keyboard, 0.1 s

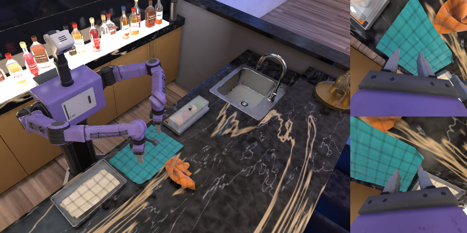R -87 1098 719, 9 99 -8, -6 -8 -100, 46. L -8 1094 922, 5 100 -4, -6 -4 -100, 47. Base. Camera 1261, 6 73 68, 100 -8 0

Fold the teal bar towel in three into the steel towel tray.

R> d6 f5 s2 e3 l1 L> a17 f5 s1 e3
